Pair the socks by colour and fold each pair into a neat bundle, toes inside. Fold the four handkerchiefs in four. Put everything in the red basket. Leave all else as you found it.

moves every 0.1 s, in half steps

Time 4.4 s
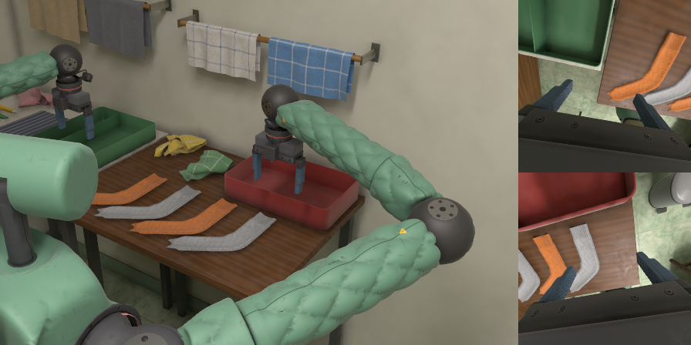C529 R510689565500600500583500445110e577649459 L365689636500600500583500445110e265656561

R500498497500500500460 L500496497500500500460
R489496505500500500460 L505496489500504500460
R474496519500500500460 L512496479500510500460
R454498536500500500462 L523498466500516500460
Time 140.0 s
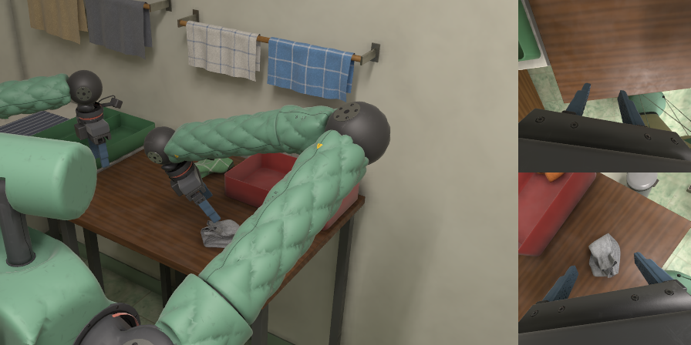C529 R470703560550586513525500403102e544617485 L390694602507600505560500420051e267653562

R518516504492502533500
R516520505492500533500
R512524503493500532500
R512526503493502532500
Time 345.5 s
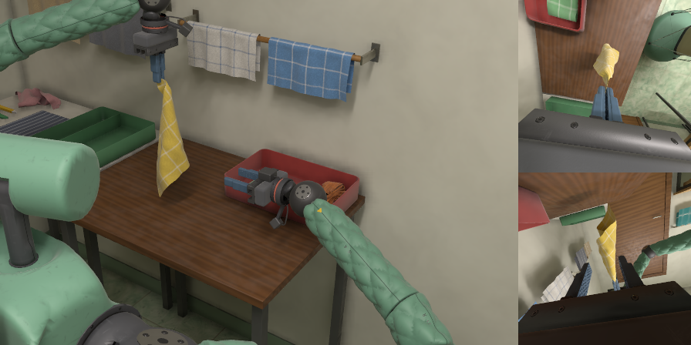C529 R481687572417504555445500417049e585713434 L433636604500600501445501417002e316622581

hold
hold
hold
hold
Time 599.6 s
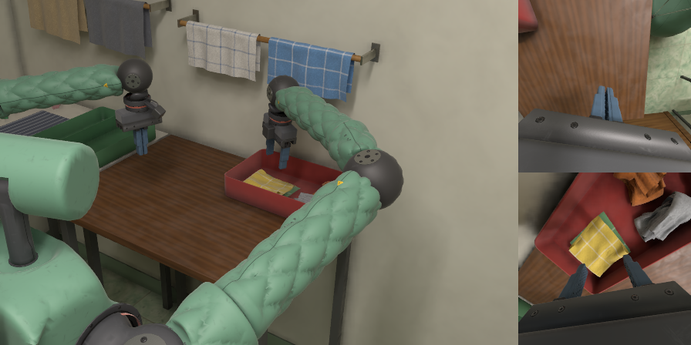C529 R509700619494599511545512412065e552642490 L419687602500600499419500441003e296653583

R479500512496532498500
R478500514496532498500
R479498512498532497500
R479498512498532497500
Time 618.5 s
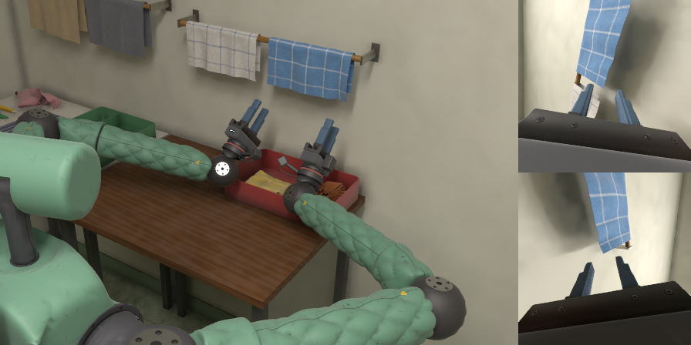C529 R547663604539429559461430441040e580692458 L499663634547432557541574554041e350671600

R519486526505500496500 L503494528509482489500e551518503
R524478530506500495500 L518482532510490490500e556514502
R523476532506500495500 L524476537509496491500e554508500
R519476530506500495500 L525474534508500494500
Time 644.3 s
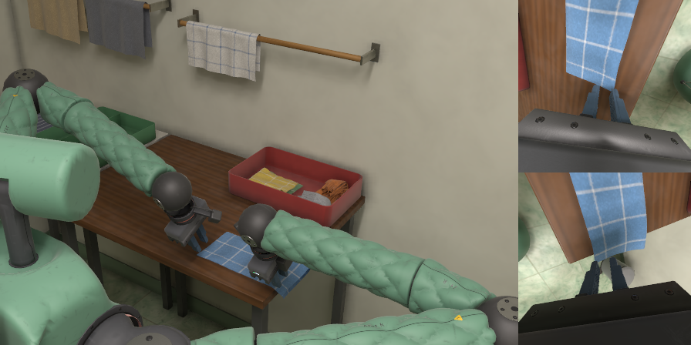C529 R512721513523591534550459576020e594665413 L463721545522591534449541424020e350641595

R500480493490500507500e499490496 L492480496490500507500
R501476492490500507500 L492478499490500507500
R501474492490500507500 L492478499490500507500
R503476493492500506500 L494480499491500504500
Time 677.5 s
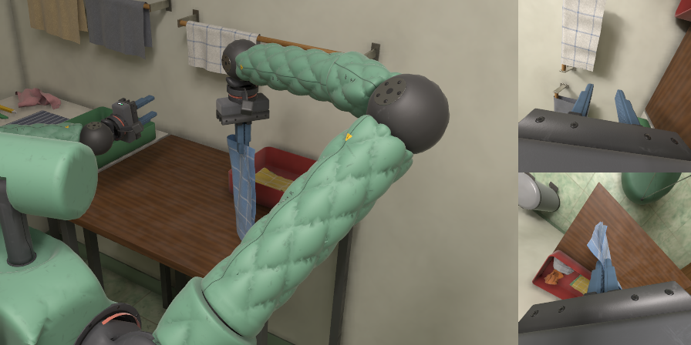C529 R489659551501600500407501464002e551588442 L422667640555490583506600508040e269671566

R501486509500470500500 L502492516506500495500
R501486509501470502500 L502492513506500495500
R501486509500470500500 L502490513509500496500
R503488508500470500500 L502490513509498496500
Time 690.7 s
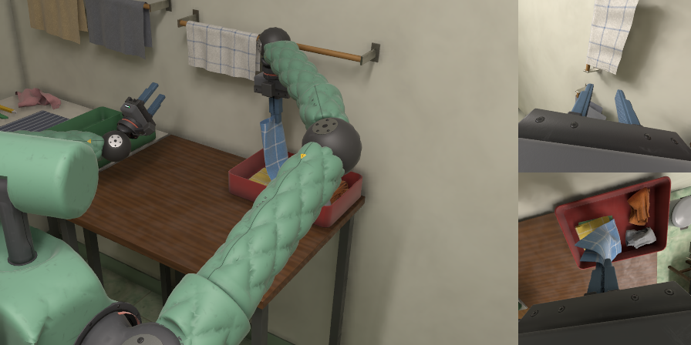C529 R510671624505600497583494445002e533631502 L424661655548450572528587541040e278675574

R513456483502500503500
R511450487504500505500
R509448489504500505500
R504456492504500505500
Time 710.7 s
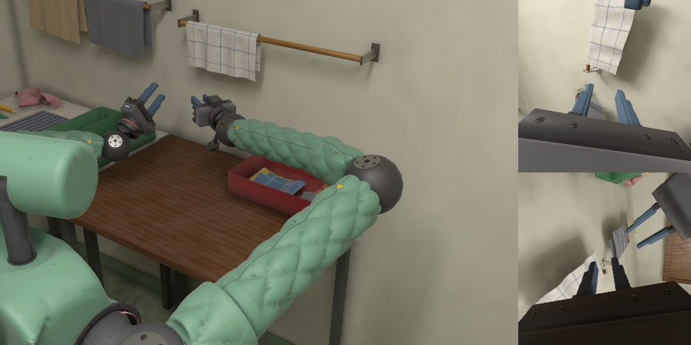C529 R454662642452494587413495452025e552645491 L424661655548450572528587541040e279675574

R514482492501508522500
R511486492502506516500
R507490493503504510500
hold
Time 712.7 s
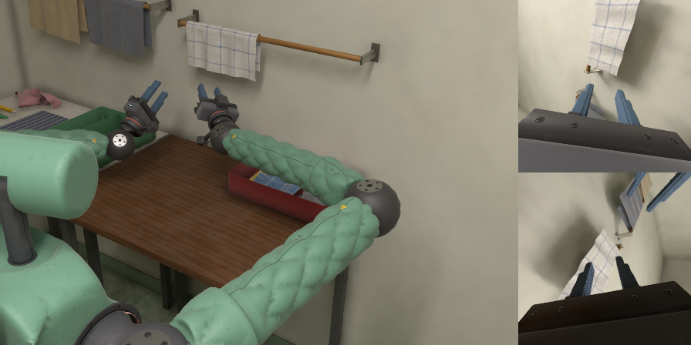C529 R461655645473471592415463463040e554661494 L426660658547448571529585544040e281676576

R520486500511510532500e487566519 L508492504
R519486499511512532500e482564523 L506492505503500498500e519498513
R518490497509512530500 L505490506503500498500
R518486494509512530500 L506490508503500498500
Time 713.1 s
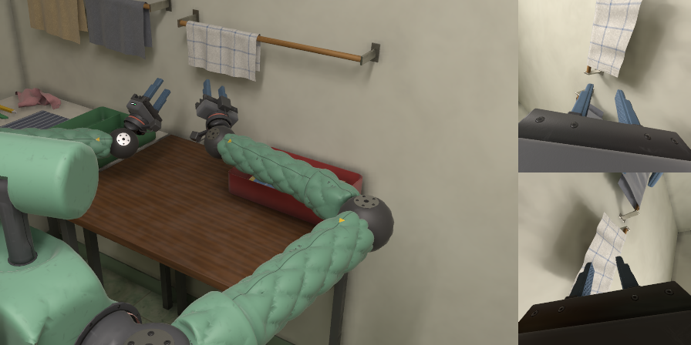C529 R465653646488460591422447466040e552672497 L427659660546445570531584546040e284675578

R519492492509510530500 L507496507
R516492491512510531500 L509492506503500498500
R517494490516508528500 L507492507
R516496488518508529500e471560521 L507492507503500498500
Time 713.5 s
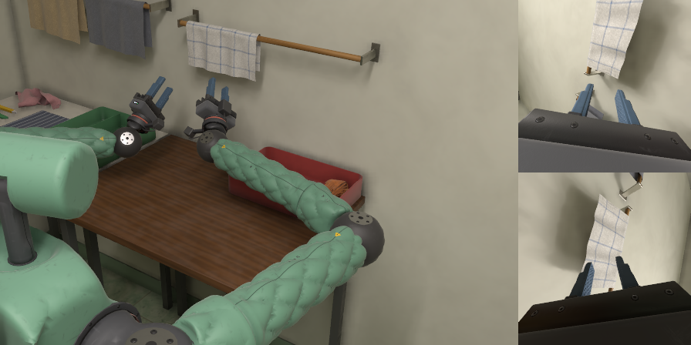C529 R469652644503452588433434467040e549684499 L429658662545443569532582547040e286675579

R519496486518508529500e473556517 L507492507
R519496482518508529500 L506490505504500499500
R520498480519508526500 L506490505
R520500480520508528500 L507490507503500498500
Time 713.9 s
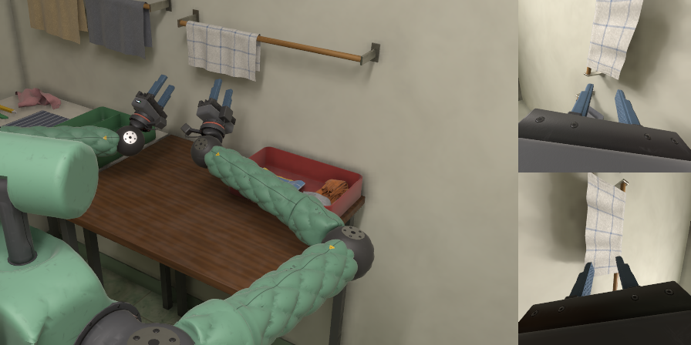C529 R472652642516445582443427462040e545695502 L430658664545442568532581549040e288675581

R522502482518506529500 L507490507
R522504482517506527500 L507490507503500498500
R522504479519508526500e468544513 L507490507
R524504478519508526500e468540513 L507490507503500498500
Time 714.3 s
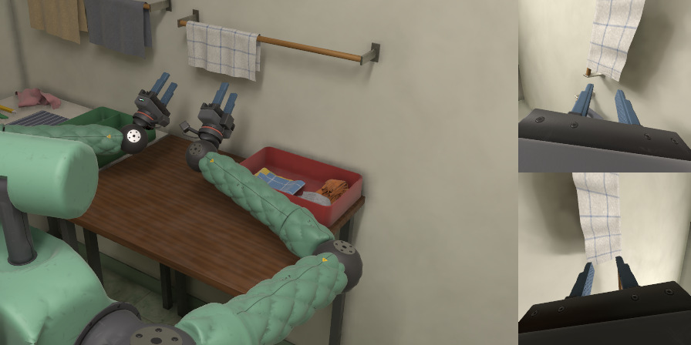C529 R477654638533439572458422454040e540705503 L431656666544440566533580550040e290675582

R519506482515506524500e471536511 L506492505
R513504483510504517500 L504494502502500499500
hold
R504498495502502503500 L500494497
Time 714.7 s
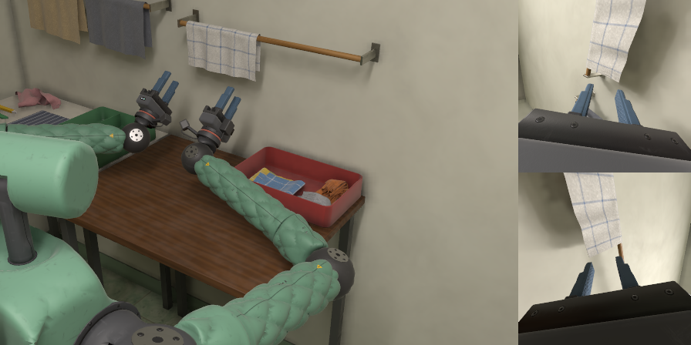C529 R480655636543439566466421449040e537710504 L432656668544439566534579551040e292675583

hold
R500496497
hold
hold
Re496486508
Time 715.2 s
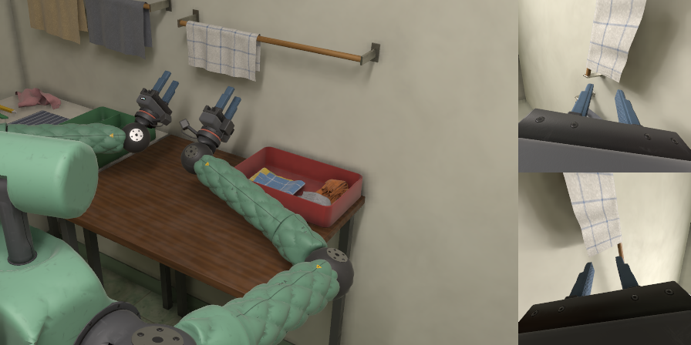C529 R480655636544439566466421449040e537710504 L432656668544439566534579551040e292675583

Re506458508
Re510436510
Re510432507
Re506430508
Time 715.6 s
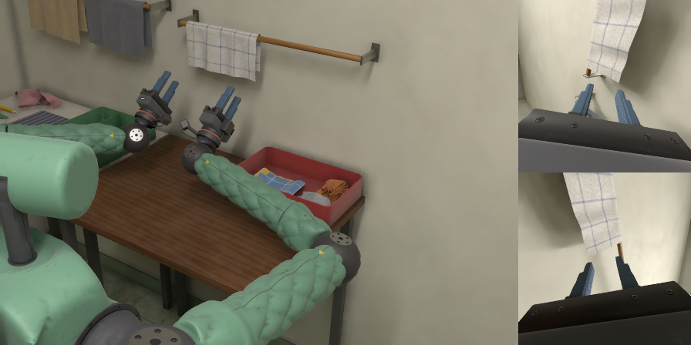C529 R480655636543439566466421449040e540698505 L432656668544439566534579551040e292676583

Re501430509
Re499432508
Re494432509
Re489430513
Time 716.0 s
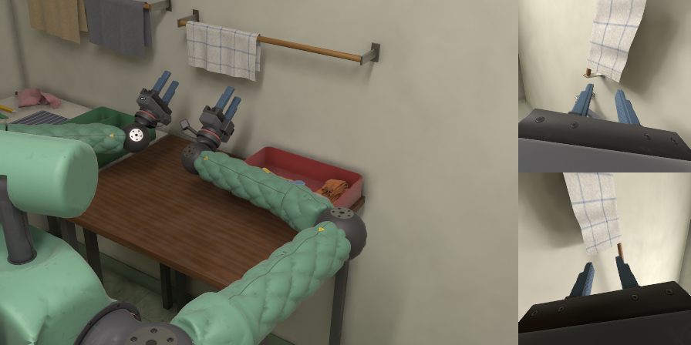C529 R480655636543438566466421449040e541682506 L432656668544439566534579551040e292675583

Re487430512
Re483438510 Le512508506
hold
hold
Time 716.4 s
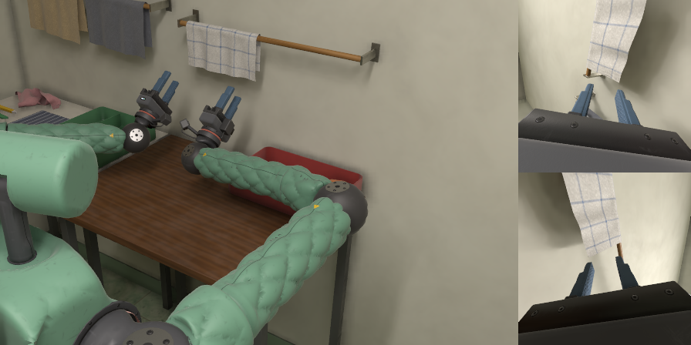C529 R480655636543438566466421449040e540669506 L432656668544439566534579551040e292675583

hold
hold
hold
R500496497 L500496497
R504496502502500499500 L504496502502500499500
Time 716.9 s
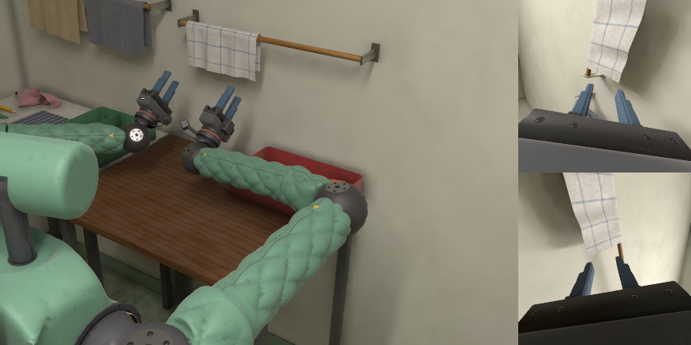C529 R480655636544439566466421449040e540669506 L432656668544439566534579551040e292675583

R507496507503500498500e487502509 L509496506503500498500
R512496513505500496500 L514494512506500498500
R516494518506500495500 L516492515506500498500
R518494522506500495500 L516492518505500496500
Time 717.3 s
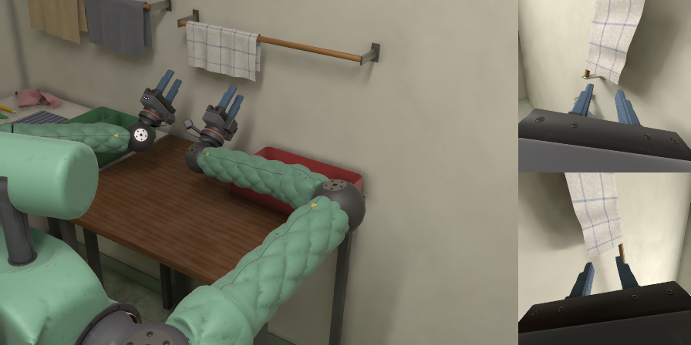C529 R482655638542436564465423447040e539668507 L434656670543436564535577553040e296676585

R518494522506500495500 L518492519506500495500
R517494520506500498500 L518494519506500495500
R517494520506500498500 L518494519506500495500
R518494522506500495500e476508518 L516492518506500495500
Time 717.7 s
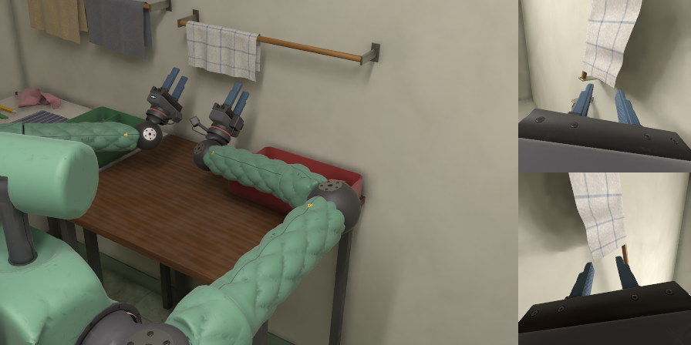C529 R486654644541432561463427443040e537670509 L438655675540432561538573557040e302677588

R517494520506500495500 L516490518505500496500
R517492520505500496500 L518490519505500496500
R520494520505500496500 L518492519505498496500e547504520
R521492522505500496500 L517492520506498498500e543502518
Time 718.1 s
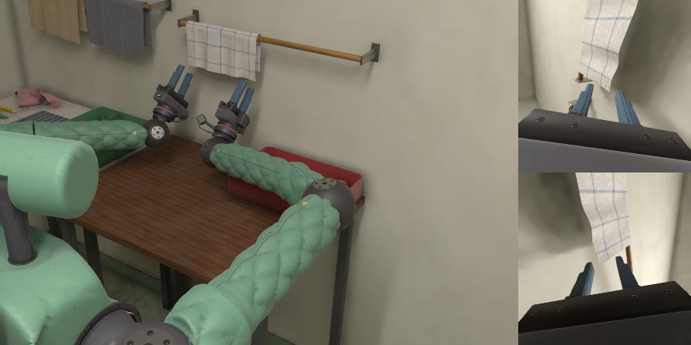C529 R490654649538428558460430440040e534669511 L442654680538428558540570559040e308677591

R517492520505500496500 L517490517506500498500e542502517
R511490515503500498500 L512490516505500496500
R509492509 L510490510
R505494504502500499500 L505492504502500499500
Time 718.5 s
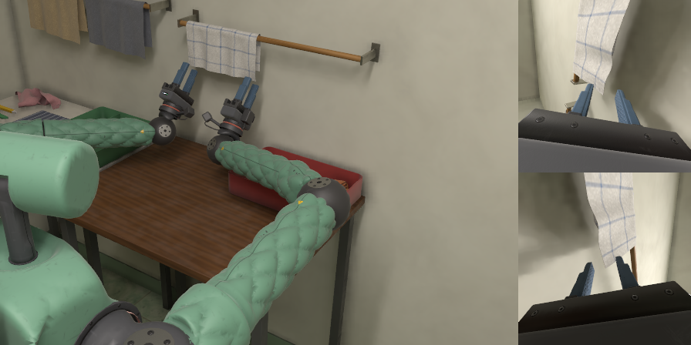C529 R492653653537426556459433439040e532670512 L444653684537426556541567562040e313677593

hold
hold
hold
R502494496 L500494497
R502490496 L500490497
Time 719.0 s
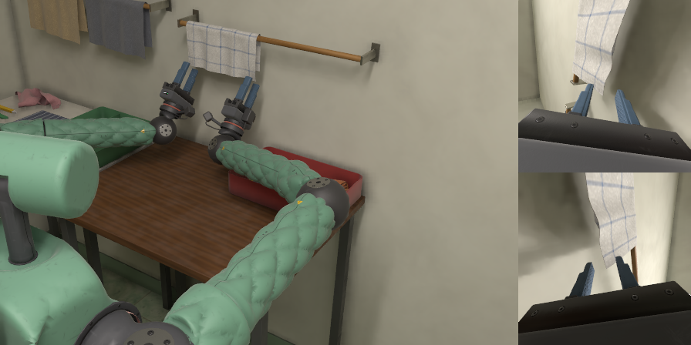C529 R493653654537426556459433438040e532670512 L445653684537426556541567562040e314677593

R500486497 L500484497
R500482497 L500480497
R500480497 L500480497
R500480497 L500480497
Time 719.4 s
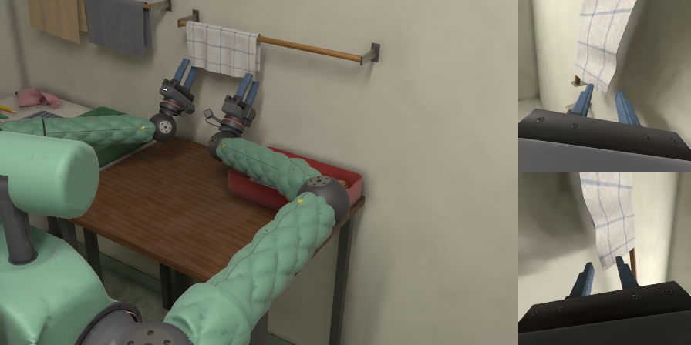C529 R493650654537426556459433438040e532669512 L445650684537426556541567562040e313676593

R500480497 L500480497
R500480497 L500480497
R502482496 L500482497
R500488497 L500486497
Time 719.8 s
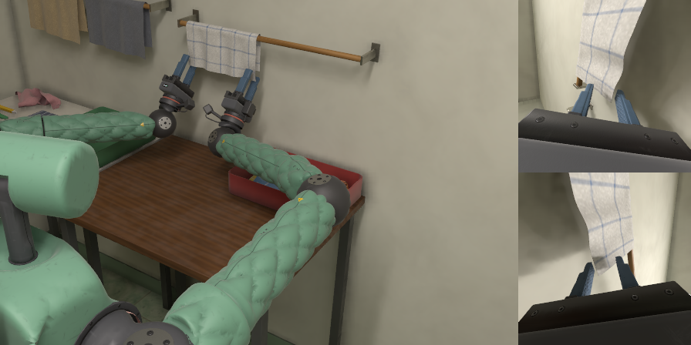C529 R493647654537426556459433438040e532667512 L445647684537426556541567562040e313675593

R500492497e482504513
hold
hold
hold
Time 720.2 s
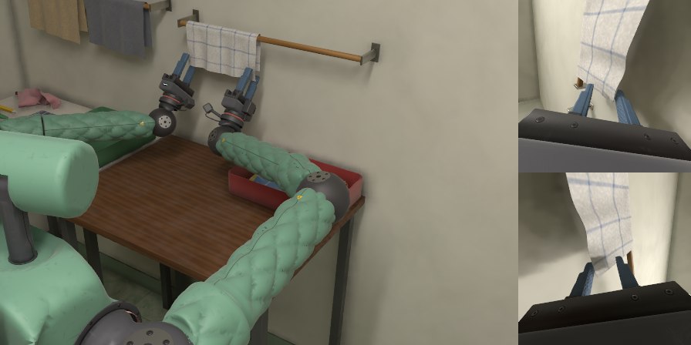C529 R493646654537426556459433438040e532666512 L445646685537426556541567562040e313675593

hold
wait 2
R501496494500500500493 L499494496500500500493
hold
L500496497500500500493
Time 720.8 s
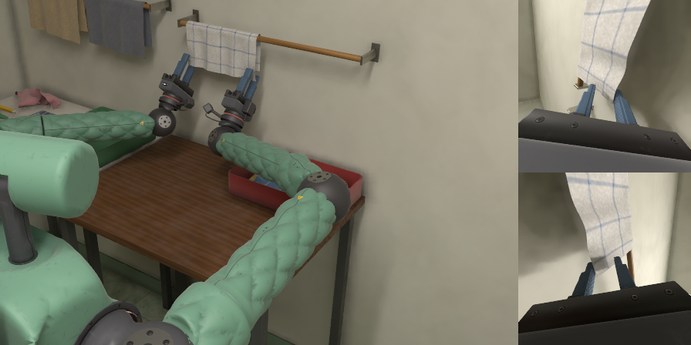C529 R493646654537426556459433438033e532666512 L444646684537426556541567562030e313675593

R500496497501500502493 L500496497500500500493
L500496497500500500493
R500496497500500500493 L500496497500500500493
L502496496500500500493
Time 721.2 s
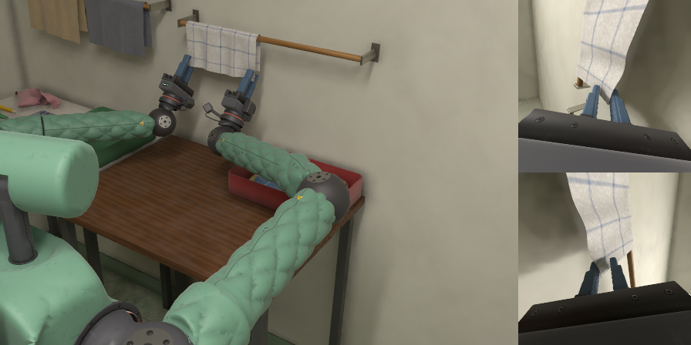C529 R493646654537426556459433438021e532666512 L444646685537426556541567562016e313675593

R500496497500500500493 L501496494500500500493
L499496496500500500494
R499496496500500500495 L500496497500500500495
hold
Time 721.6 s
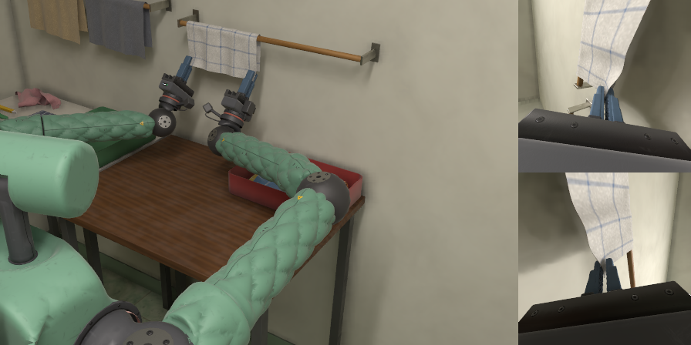C529 R493646654537426556459433438008e532666512 L445646685537426556541567562005e313675593

R502496496500500500497 L502494496500500500497
hold
R500496497500500500497
hold
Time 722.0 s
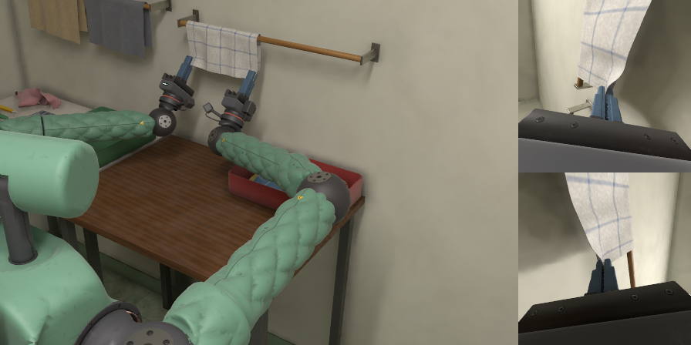C529 R493646654537426556459433438002e532666512 L445646685537426556541567562002e313675593

hold
R499498496502500499504 L500496497503500500504
hold
L500498497500500500500
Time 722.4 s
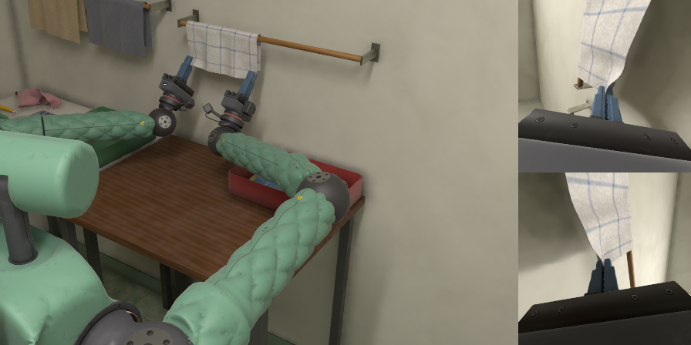C529 R493647654537426556459433438002e532666512 L445646685537426556541567562002e313675593

R502494496
hold
hold
hold
R500498497
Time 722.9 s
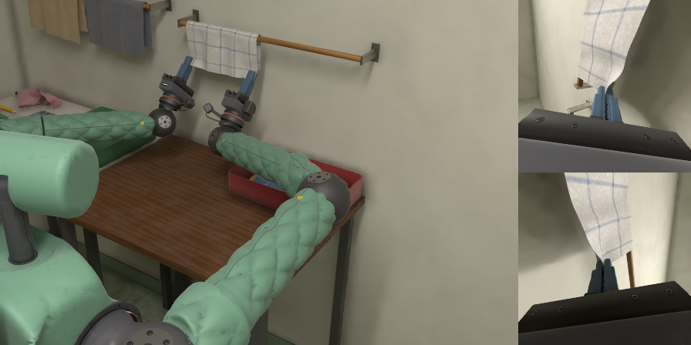C529 R493646654537426556459433438002e532666512 L445646685537426556541567562002e313675593

hold
hold
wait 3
R497490490495500504500 L496490491497500502500
R492484481490500507500 L491484484492500506500
